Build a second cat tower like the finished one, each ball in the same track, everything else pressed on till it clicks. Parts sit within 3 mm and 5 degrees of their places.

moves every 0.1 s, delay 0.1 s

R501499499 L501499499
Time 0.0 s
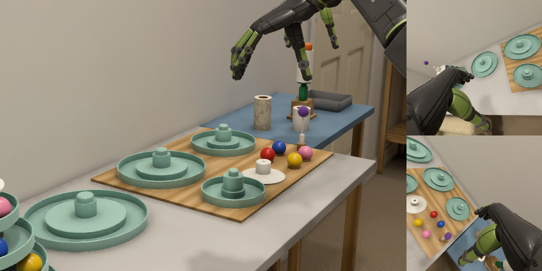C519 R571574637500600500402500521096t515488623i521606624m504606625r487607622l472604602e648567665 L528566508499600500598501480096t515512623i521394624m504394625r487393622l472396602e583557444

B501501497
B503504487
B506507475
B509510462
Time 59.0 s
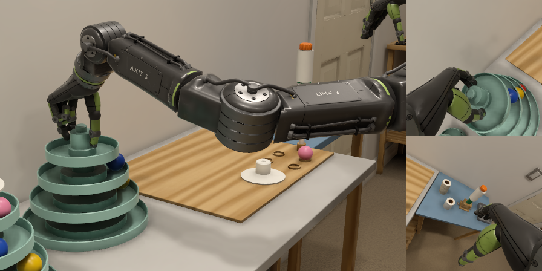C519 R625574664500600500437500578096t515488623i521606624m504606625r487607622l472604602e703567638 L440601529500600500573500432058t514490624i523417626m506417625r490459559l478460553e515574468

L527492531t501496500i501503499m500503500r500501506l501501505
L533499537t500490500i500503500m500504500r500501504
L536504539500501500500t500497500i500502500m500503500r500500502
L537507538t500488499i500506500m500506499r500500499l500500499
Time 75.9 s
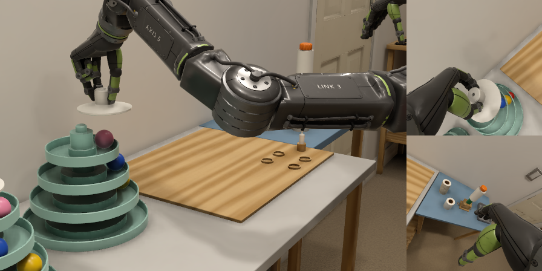C519 R625574664500600500437500578096t515488623i521606624m504606625r487607622l472604602e703568638 L448582533500600500572500431027t515475624i523432625m506433625r490458556l478458551e515569470

L478508485500499501500
L489514493
L497510497
hold
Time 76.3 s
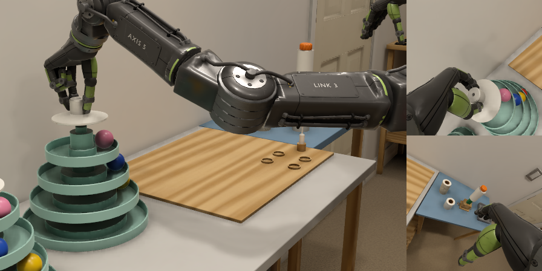C519 R625574664500600500437500578096t515488623i521606624m504606625r487607622l472604602e703568638 L440587528500600500573500432027t515475624i523432625m506433625r490458556l478458551e514568473

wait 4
L502498500
hold
L502498500
hold
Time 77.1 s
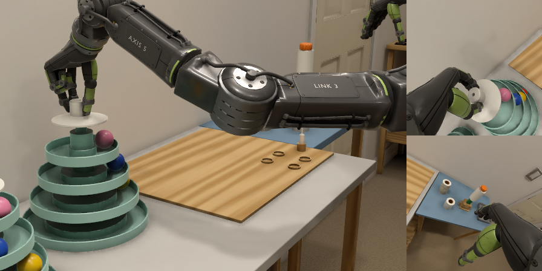C519 R625574664500600500437500578096t515488623i521606624m504606625r487607622l472604602e703568638 L440587528500600500573500432027t515475624i523432625m506433625r490458556l478458551e514569473

hold
L502501501
L502504502
L501506501
L501507500
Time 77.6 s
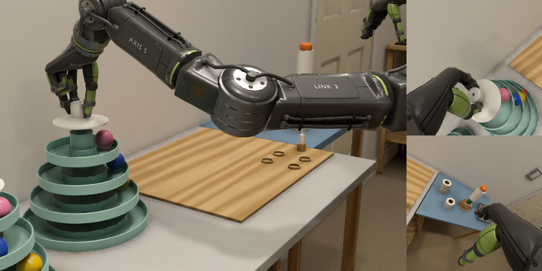C519 R625574664500600500437500578096t515488623i521606624m504606625r487607622l472604602e703568638 L440588529500600500573500432027t515475624i523432625m506433625r490458556l478458551e514569472

L502508500
L502509500
L501511500t502467487i498517495r500499500
L501512500
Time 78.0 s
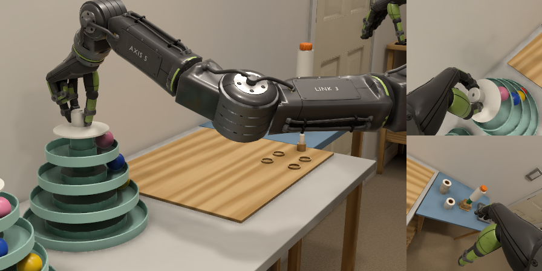C519 R625574664500600500437500578096t515488623i521606624m504606625r487607622l472604602e703568638 L440592529499600501573501432027t515475624i523433625m506433625r490458556l478458551e515571471

L501517500
L500520500t505467487
L500520500498500498500
hold
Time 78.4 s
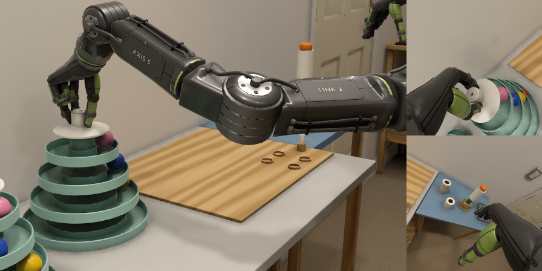C519 R626574664500600500437500578096t515488623i521606624m504606625r487607622l472604602e703568639 L440593529498600502573503432027t514475624i523433625m505433624r490457556l478458551e515572470

hold
L500522499
L500525500
L500526500
L499528500
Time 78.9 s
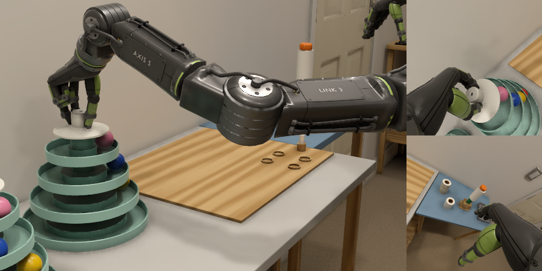C519 R626574664500600500437500578096t515488623i521606624m504606625r487607622l472604602e703568639 L440594529497600503574504432027t514475623i523433625m505433624r490457556l478458551e515572469

L499528500
hold
hold
L499518500t502483496i499509498m500509498
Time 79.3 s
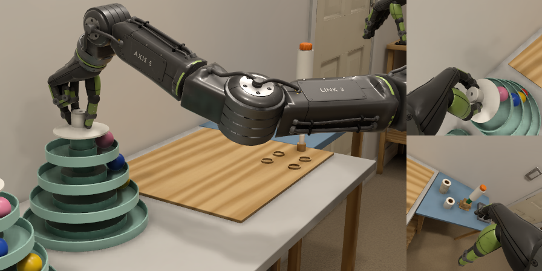C519 R626574664500600500437500578096t515488623i521606624m504606625r487607622l472604602e703568639 L440594529497600503574504432027t513475623i523433625m505433624r490457556l478458551e515572469

L500508500t500499500i500500501m500501500e499496502
L500502500t500502500i500498500m500498500
L501498500t500503500i500495500m500496500
L501496499t501508500i500489500m500490501r500501502l500501501
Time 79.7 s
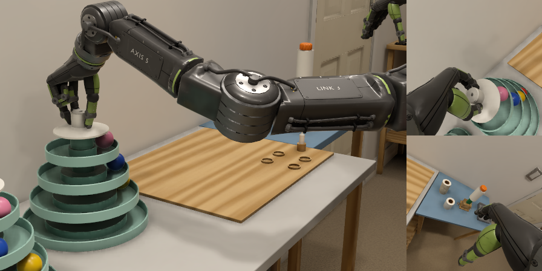C519 R625574664500600500437500578096t515488623i521606624m504606625r487607622l472604602e703567638 L440593529499600501573501432030t513477624i524432626m505432624r490457556l478458551e515571470

L502494501t501509501i500490500m501489501r500500504l501502505
L506491506t501506501i500494500m501493501r500501505l500501504
L511488513t501502500m501498500r500501503l501502504
L520490526t501499500r500503504l500501504
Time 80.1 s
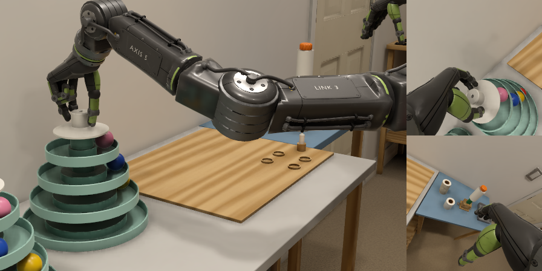C519 R625574664500600500437500578096t515488623i521606624m504606625r487607622l472604602e703567638 L441592530500600500573500432049t514486624i524421625m506421625r490457560l478460554e515570471

L528495538t501497500r500502505l501501505
L533500543t501490499i500504499m500504499r500501504l500500503
L535502543500499500500t500497500i500503500m500503500
L536504542t501489498i500507499m500506499r500499500l500500499e497499512
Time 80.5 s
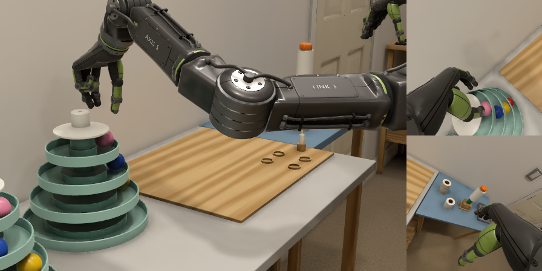C519 R625574664500600500437500578096t515488623i521606624m504606625r487607622l472604602e703567638 L452590545500600500573500432045t515482624i524422625m506422625r490460565l479461559e514571474

L536505542t500502501i500500501m500499501r500500501l501500500e496498516
L537504541t500503501i500500501m500500501e496499518
L538505541500500500500i500498501l500500501
L539506540500499500500
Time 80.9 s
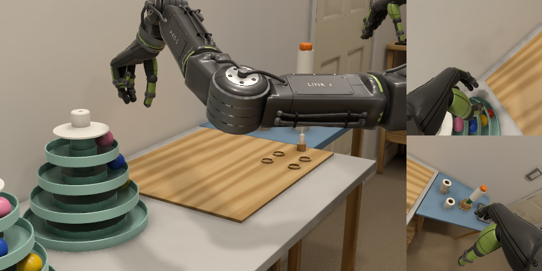C519 R625574664500600500437500578096t515488623i521606624m504606625r487607622l472604602e703568639 L467592564500600500574500432039t515479624i524425626m506425625r490460566l479461559e512570480

L539506539
L540505538
L541506536
L542506535e500499532
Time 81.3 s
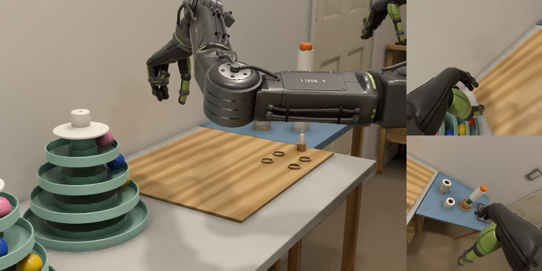C519 R625574664500600500437500578096t515488623i521606624m504606625r487607622l472604602e703568638 L485595581500600500574500433042t515481625i524425626m506425626r490460566l478461560e511571492

L542506535500499500500e502496535
L543506534
L544507533
L544506532500500500500
